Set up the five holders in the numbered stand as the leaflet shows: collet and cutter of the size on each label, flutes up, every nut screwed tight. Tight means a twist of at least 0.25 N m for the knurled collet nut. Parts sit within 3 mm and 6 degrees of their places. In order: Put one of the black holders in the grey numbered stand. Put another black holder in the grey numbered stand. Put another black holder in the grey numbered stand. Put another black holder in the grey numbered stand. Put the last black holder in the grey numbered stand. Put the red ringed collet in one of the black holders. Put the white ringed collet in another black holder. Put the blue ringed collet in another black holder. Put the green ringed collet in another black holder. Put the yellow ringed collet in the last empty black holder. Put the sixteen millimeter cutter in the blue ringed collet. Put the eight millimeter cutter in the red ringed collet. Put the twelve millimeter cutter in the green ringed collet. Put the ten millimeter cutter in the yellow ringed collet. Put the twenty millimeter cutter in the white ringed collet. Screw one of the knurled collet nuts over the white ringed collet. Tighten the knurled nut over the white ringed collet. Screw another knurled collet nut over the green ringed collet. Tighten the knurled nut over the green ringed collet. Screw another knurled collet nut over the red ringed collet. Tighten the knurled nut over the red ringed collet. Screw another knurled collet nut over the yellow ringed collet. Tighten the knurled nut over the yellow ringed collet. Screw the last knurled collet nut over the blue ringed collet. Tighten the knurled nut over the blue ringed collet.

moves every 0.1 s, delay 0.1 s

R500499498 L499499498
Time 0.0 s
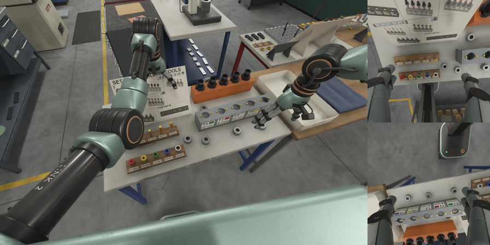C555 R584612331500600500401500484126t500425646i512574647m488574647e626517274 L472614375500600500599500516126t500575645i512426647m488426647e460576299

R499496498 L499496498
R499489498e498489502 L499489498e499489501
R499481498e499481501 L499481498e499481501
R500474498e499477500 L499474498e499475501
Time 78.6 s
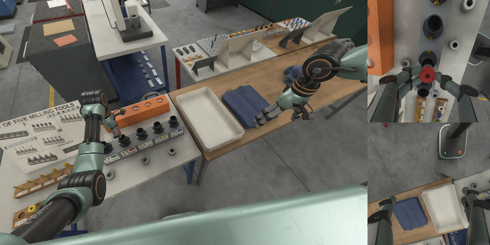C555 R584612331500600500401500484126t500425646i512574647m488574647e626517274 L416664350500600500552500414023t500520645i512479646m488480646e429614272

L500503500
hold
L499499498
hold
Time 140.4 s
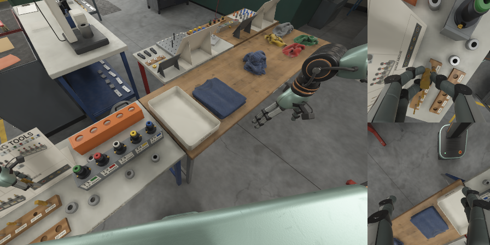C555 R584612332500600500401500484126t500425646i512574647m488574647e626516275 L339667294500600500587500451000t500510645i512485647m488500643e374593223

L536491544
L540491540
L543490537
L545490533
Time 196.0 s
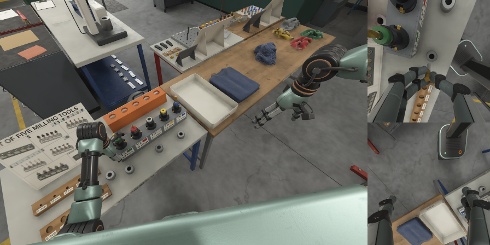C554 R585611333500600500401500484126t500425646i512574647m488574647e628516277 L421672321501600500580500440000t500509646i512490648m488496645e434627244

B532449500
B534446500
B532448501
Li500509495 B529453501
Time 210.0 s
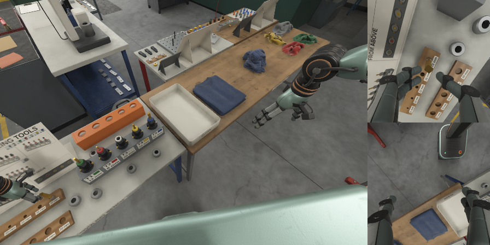C555 R584612332500600500401500484126t500425646i512574647m488574647e626517275 L336684281500600500587500450028t500523646i512478647m488478647e376596219

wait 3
L501506499
L502515498
L502524499
L500527499
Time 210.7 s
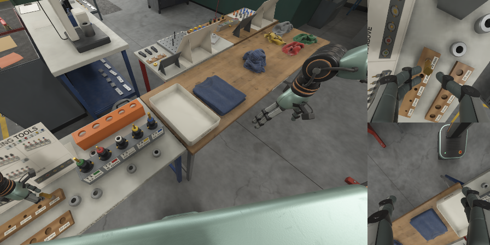C555 R584612332500600500401500484126t500425646i512574647m488574647e626517275 L336688281500600500587500450028t500523646i512478647m488478647e378598220

L500526499
L500521499500500500500t500495500i500505500m500504500
L501515499i500506500m500505500
L501509499t500495500i500506500m500505500
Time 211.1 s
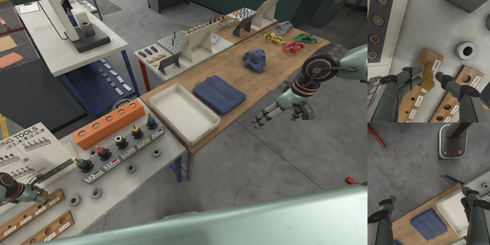C555 R584612332500600500401500484126t500425646i512574647m488574647e626517275 L336699281501600500587500451024t500521646i512480647m488479647e383604226

L501504499t500495500i500506500m500505500
Lt500495500i500500499m500505500
Lt500495500m500505500
Lt500500499m500505500
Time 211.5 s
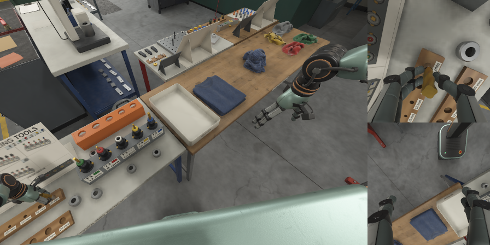C555 R584612332500600500401500484126t500425646i512574647m488574647e626517275 L336701281500600500587500451014t500515646i512482647m488485647e384605229

Lm500505500
Lt500502500i500501500m500505500
Lm500505500
Lm500505500
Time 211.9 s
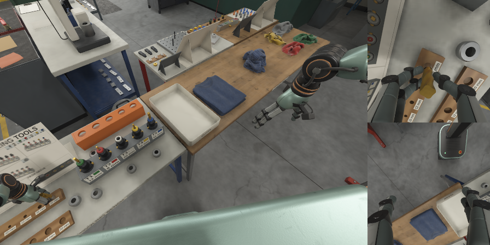C555 R584612332500600500401500484126t500425646i512574647m488574647e626517275 L336701281500600500587500451013t500516645i512481647m488491647e384605228

Lt500497499i500502499m500502499
Lt500492497i500506498m500504498
Lt500488495i500510497m500506496
L500497499t500489495i500510496m500506496
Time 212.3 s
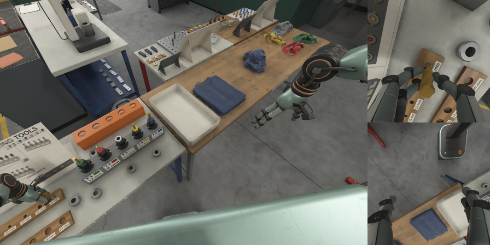C555 R584612332500600500401500484126t500425646i512574647m488574647e626517275 L336701281500600500587500451008t500514645i512482646m488495645e384605228

L500490499t500490496i500512496m500505497
L500480499m500503499
L502468500i500513496
L506458502501500500500t500492497
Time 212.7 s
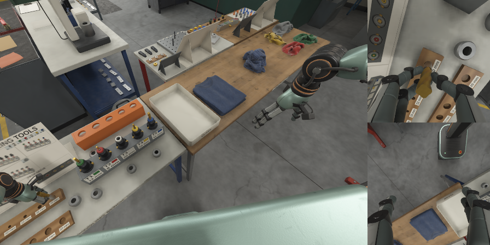C555 R584612332500600500401500484126t500425646i512574647m488574647e626517275 L336696281500600500587500451003t500511644i512482647m488500643e383604225

L517456507
L529461511501500500500
L539470516
L546477519
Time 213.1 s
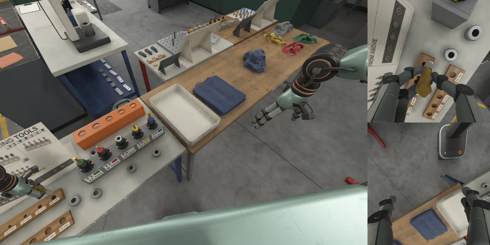C555 R584612332500600500401500484126t500425646i512574647m488574647e626517275 L344679285499600501587501450003t500512644i512482647m488501643e376595216

L550481522501499500500
L550482522
L551482522501500500500
L550482522
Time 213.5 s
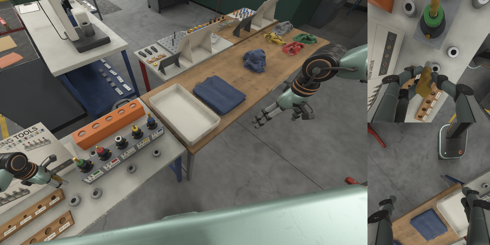C555 R584612332500600500401500484126t500425646i512574647m488574647e626516275 L365672294499600502587502451003t500512644i512482647m488501643e378597215

L551482522501500500500
L550482522502500500500
L548482524i500514495m500502500
L546482528
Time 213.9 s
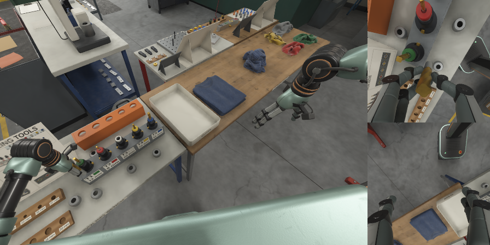C555 R584612332500600500401500484126t500425646i512574647m488574647e626517275 L385665303498600504587504451003t500512644i512482647m488501643e389609220

L543482534501500501500
L538482538
L533482542
L527482545501500500500
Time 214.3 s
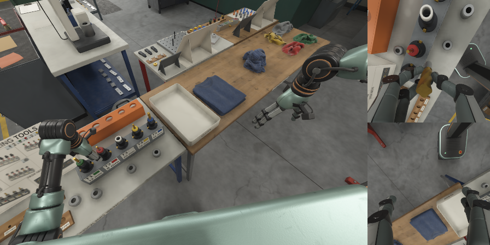C555 R584612332500600500401500484126t500425646i512574647m488574647e626517275 L402658318497600505587505451003t500512644i512482647m488502643e409622237

L521484546
L516487543
L512492538501500501500
L509498532
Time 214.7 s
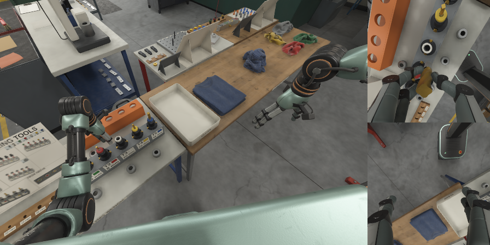C555 R584612332500600500401500484126t500425646i512574647m488574647e626517274 L411652337497600505587505451003t500512644i512482647m488502643e423621257

L506507521
L503513511502501500500
L501514503
L500510499501500500500
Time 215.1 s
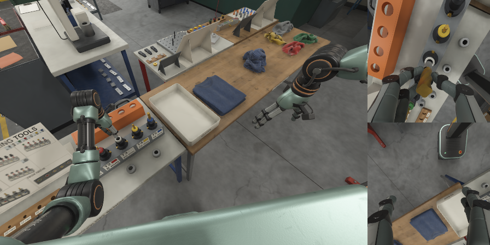C555 R584612332500600500401500484126t500425646i512574647m488574647e626517274 L413656346497600506587506451003t500512644i512482647m488502643e428618266

L499503499
hold
hold
hold
hold
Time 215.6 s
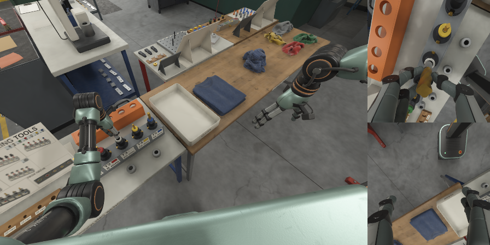C555 R584612332500600500401500484126t500425646i512574647m488574647e626517274 L413658346496600507587506451003t500512644i512482647m488502643e429618265

Li500515494
L499499498
L498499498
hold
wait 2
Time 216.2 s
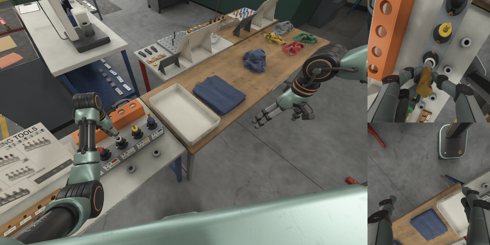C555 R584612332500600500401500484126t500425646i512574647m488574647e626517274 L413658346496600507587506451003t500512644i512482647m488502643e428618265

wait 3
L500499498
L502501499498500500500
L502503499
L501503499498500500500
L501504498
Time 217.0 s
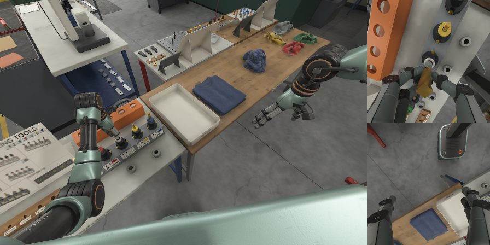C555 R584612332500600500401500484126t500425646i512574647m488574647e626517274 L413659346496600505587506451003t500512645i512482647m488502643e429618266

L500504499
L500504498
L499504498
L500504498
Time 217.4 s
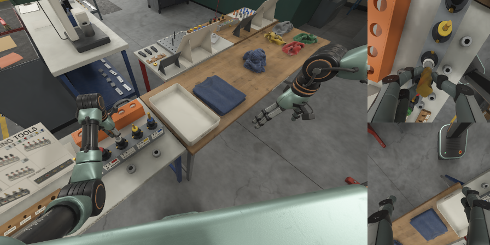C555 R584612332500600500401500484126t500425646i512574647m488574647e626517274 L414662346496600504587505451003t500512645i512482647m488502643e429618266

L499504499
L500504499
L499504499
L500504499
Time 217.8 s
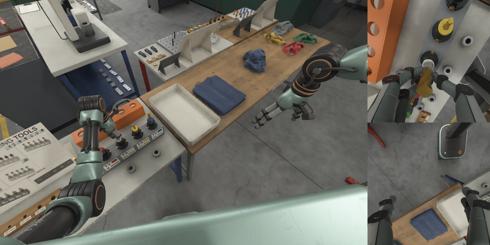C555 R584612332500600500401500484126t500425646i512574647m488574647e626517274 L414664346496600504587505451003t500512645i512482647m488502643e429618266

L499503498
L500503498
L499504499
L500504499
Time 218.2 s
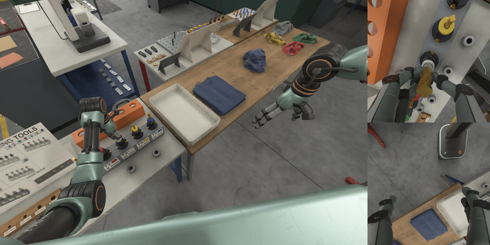C555 R584612332500600500401500484126t500425646i512574647m488574647e626517274 L414666346496600504587505451003t500512645i512482647m488502643e430618265

L499504499
L500504499
L499504499
L500503498
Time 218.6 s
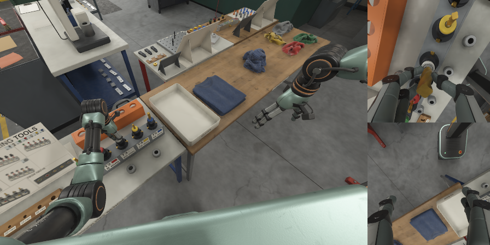C555 R584612332500600500401500484126t500425646i512574647m488574647e626517274 L414669346496600504587505451003t500512645i512482647m488502643e430618265

L499503498
L500502499
hold
hold
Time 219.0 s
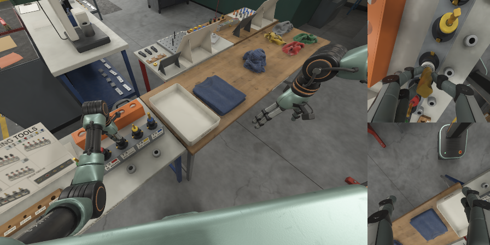C555 R584612332500600500401500484126t500425646i512574647m488574647e626517274 L414670346496600504587505451003t500512644i512482647m488502643e430618265

hold
L499500499t500496499i500508497
Lt500501500i500501500m500501500
Lt500502500i500498500m500498500
Lt500503500i500497500m500497500
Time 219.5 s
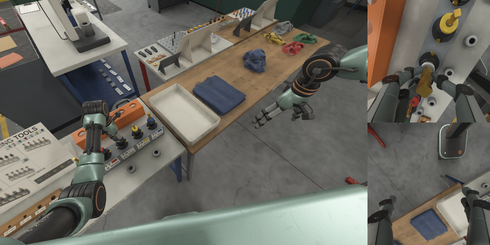C555 R584612332500600500401500484126t500425646i512574647m488574647e626517274 L414670346496600504587505451004t500513645i512482647m488502643e430618265

Lt500503500i500496500m500495500
Lt500508500i500493500m500485502
Li500495500m500477503
Li500499500m500475503
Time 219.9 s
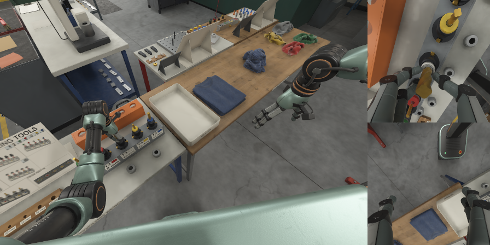C555 R584612332500600500401500484126t500425646i512574647m488574647e626517274 L414670346496600504587505451017t500519645i512476647m488493644e430618265

Li500503500m500487502
Lt500501501m500497501
hold
L499498498m500502500
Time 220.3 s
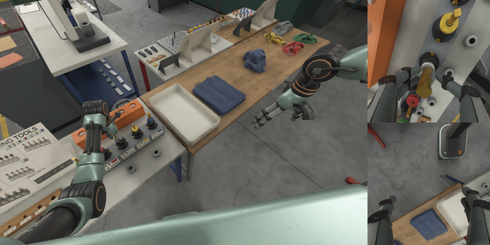C555 R584612332500600500401500484126t500425646i512574647m488574647e626517274 L414670346496600504587505451028t500523646i512478647m488477647e430618265

hold
Lm500501500
L500494499t500508500i500492500m500493500
L500486499t500515500i500485500m500486500
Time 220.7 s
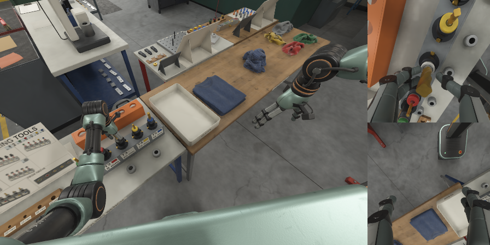C555 R584612332500600500401500484126t500425646i512574647m488574647e626517274 L414670346496600504587505451028t500523646i512478647m488477647e430618265

L500476499
L499467499
L499464499500499499500
L499469497500498499500
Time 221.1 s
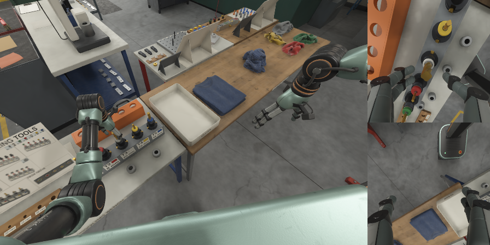C555 R584612332500600500401500484126t500425646i512574647m488574647e626517274 L414659346496600504587505451056t500537646i512464647m488464647e429618266

L498482492499497499500t500501500
L495499484499495500500
L495514475499493500500
L499525466500491499500
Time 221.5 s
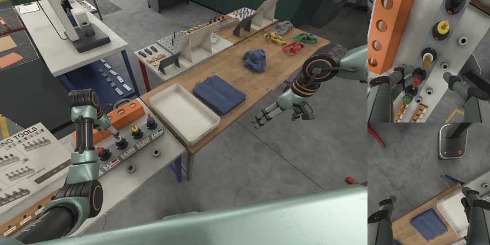C555 R584612332500600500401500484126t500425646i512574647m488574647e626517274 L413654341497600503590504456057t500538646i512463647m488464647e427618265

L508531464500489498500
L519535464499487499500
L525538469499487499500
L527542474500487499500
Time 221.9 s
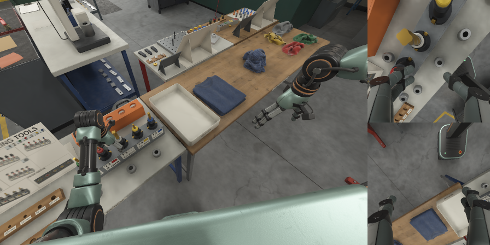C555 R584612332500600500401500484126t500425646i512574647m488574647e626517275 L418668328498600502596503472057t500538646i512463647m488464647e430624251

L521544481500487499500
L515546486499488499500
L508543491499489499500
L503538495500491499500
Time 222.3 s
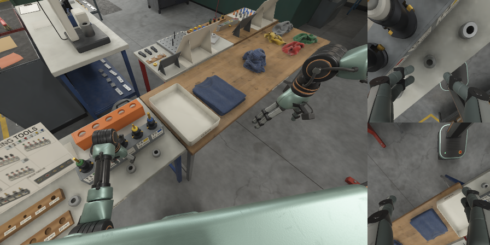C555 R584612332500600500401500484126t500425646i512574647m488574647e625517275 L426687321499600501599501489057t500538646i512463647m488464647e438628242

L500531498500493499500
L500526499500494500500
L500519499500495500500
L500513499
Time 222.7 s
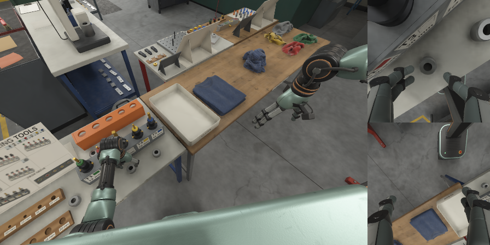C555 R584612332500600500401500484126t500425646i512574647m488574647e626517275 L427700320500600500600500499057t500538646i512463647m488464647e439628242

L499506499
L499502499
hold
hold
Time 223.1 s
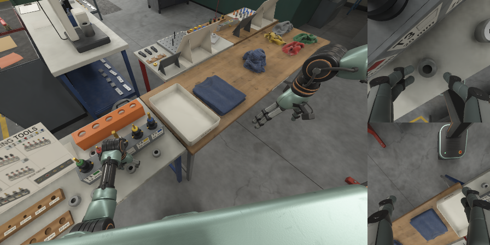C555 R584612332500600500401500484126t500425646i512574647m488574647e626517275 L427702320500600500600500501057t500538646i512463647m488464647e439627243

L499499499
L499503499
L498510499
L498516500
L498519500501500500500
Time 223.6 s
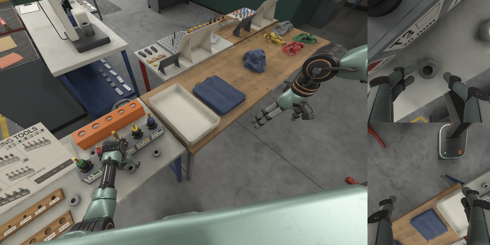C555 R584612332500600500401500484126t500425646i512574647m488574647e626517275 L426705320500600500600500501057t500538646i512463647m488464647e438627243

L499517499t500491500i500509500m500505500
L500512498t500490500i500510500
L500506499t500495500i500505500m500505500
L500502499m500505500
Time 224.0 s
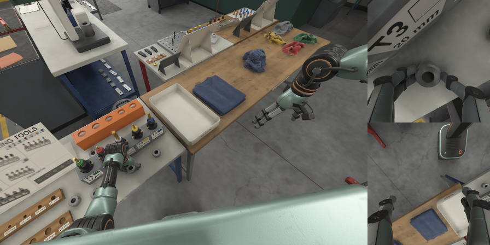C555 R584612332500600500401500484126t500425646i512574647m488574647e626517275 L426712320500600500600500501046t500531646i512469647m488468647e438627246

Lm500505500
Lt500493498i500505498m500504499
Lt500481494i500515496m500511497
Lt500471489i500522493m500520494
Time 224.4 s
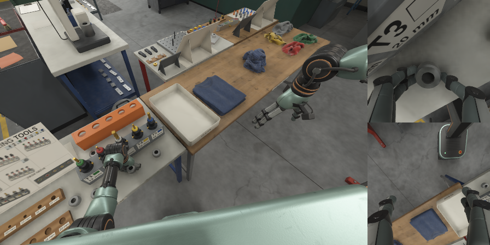C555 R584612332500600500401500484126t500425646i512574647m488574647e626517275 L426712320500600500600500501043t500530645i512470646m488470646e438627246

Lt500470489i500523493m500521494
L500499500t500472489
Lt500474490i500523494m500520494
Lt500475491i500522494m500519495
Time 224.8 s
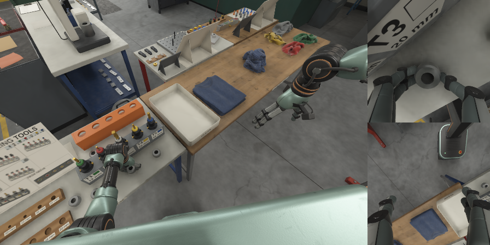C555 R584612332500600500401500484126t500425646i512574647m488574647e626517275 L426712320500600500600500501041t500528645i512470646m488471646e438627246

Li500521494
Lt500476492
L499498499i500521495m500518495
L499491499500497500500
L499482499500493500500t500477492i500520495
L499472499500487500500
L500466498500483499500m500517495
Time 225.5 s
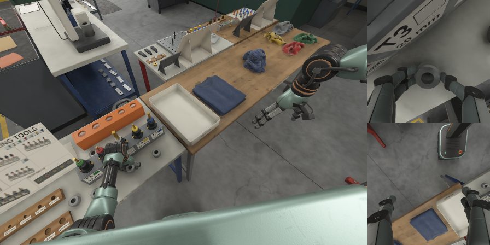C555 R584612332500600500401500484126t500425646i512574647m488574647e626517274 L426709320499600500600500505041t500529645i512470647m488471646e438627244

L500463499500481499500
L499463499500481500500
L499464499500481500500
L500464499500481500500
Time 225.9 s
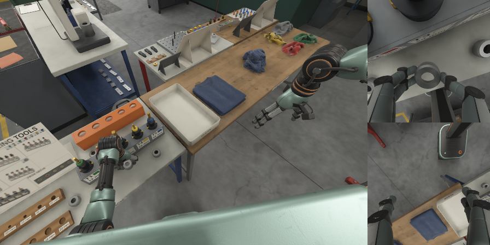C555 R584612332500600500401500484126t500425646i512574647m488574647e626517275 L426694320500600501595500531041t500529645i512470647m488471646e439628241

L499464500500481500500
L499463500500481500500
L498463502499481500500
L497465505499481500500
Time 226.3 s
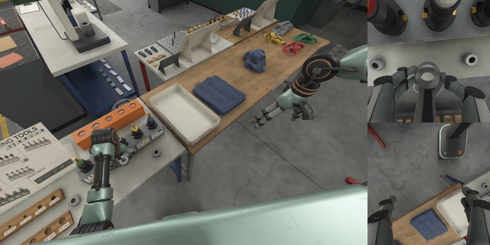C555 R584612332500600500401500484126t500425646i512574647m488574647e626517275 L426678320500600501581500559041t500529645i512470647m488471646e439628242

L495466508500481499500
L493467512500481500500
L491469516500481500500
L491472519500482500500
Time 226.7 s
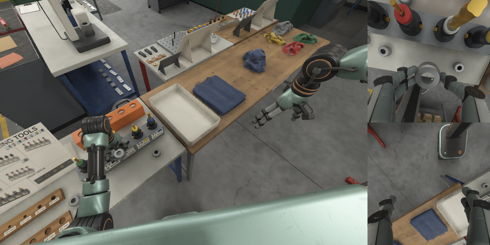C555 R584612332500600500401500484126t500425646i512574647m488574647e626517275 L424665324500600501564500577041t500529645i512470647m488471646e437626247

L489475521500482499500
L487476524500481500500t500478493
L487479525500481500500
L487480526500481500500
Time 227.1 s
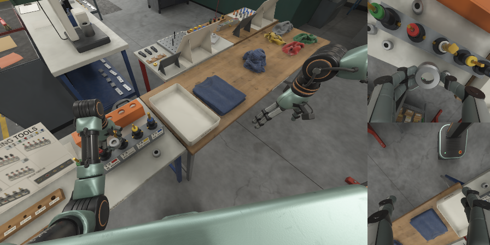C555 R584612332500600500401500484126t500425646i512574647m488574647e626517274 L420655333500600500541500591041t500529645i512470647m488471646e432622258

L487483527500481500500
L487488526501482500500
L490500519501485500500
L493509512501487500500
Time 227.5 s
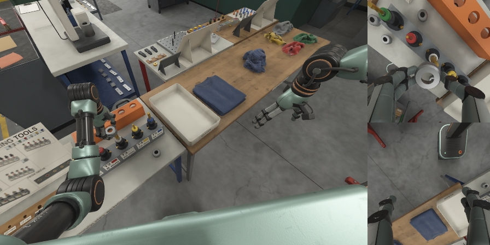C555 R584612332500600500401500484126t500425646i512574647m488574647e626517274 L415649345500600500516500599041t500529645i512470647m488471646e428615270

L497512504500492500500
L499509500500496500500
L500504499
hold
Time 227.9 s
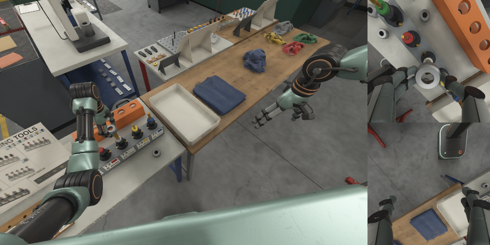C555 R584612332500600500401500484126t500425646i512574647m488574647e626517274 L414653348500600500502500600041t500529645i512470647m488471646e427614272

L499499499501500500500
hold
R500499498
hold
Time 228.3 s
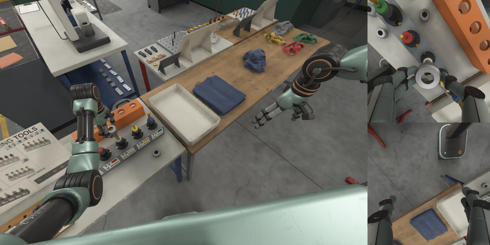C555 R584612332500600500401500484126t500425646i512574647m488574647e626517274 L413653348500600500502500600041t500529645i512470647m488471646e427614272

hold
hold
L499498498
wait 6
L501505498500499500500
L502512498500498500500
L502519498
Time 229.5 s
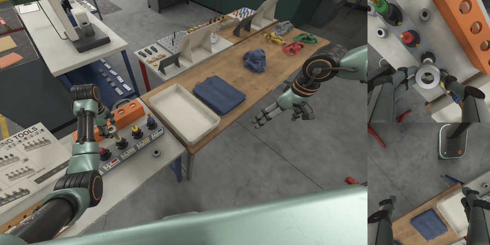C555 R584612332500600500401500484126t500425646i512574647m488574647e626517274 L414655348500600500501500600041t500529645i512470647m488471646e427614271

L500522499500499500500
L500524499
L500524499
L500523498500500500500
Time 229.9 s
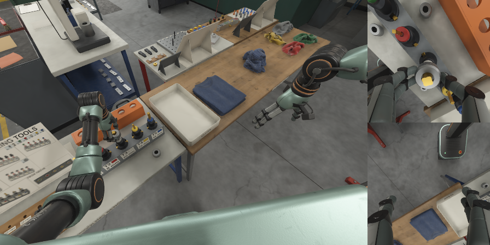C555 R584612332500600500401500484126t500425646i512574647m488574647e626517274 L414665348500600500500500600041t500529645i512470647m488471646e428615270

L499520498
L499514499
L499510499
L500507499
